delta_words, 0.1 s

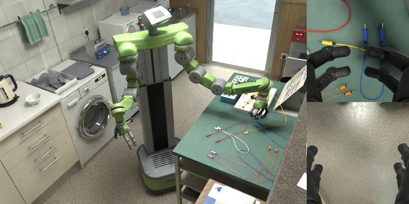R -290 1199 1297, 2 100 3, 71 0 -70, 126, tips 18 -74 147, 18 74 147, -18 74 147, -18 -74 147. L 598 1222 1459, -9 99 -9, 90 13 42, 22, tips 19 19 130, 18 -19 131, -18 -19 131, -18 19 131. Base. Camera 2111, -5 57 82, 100 9 0

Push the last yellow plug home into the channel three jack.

R right 0t500500500i500500500m500500500r500500500 L left 9 down 3 near 9 cw 9 tipright 1 close 1t500500500i500500500m500500500r500500500 B500500500
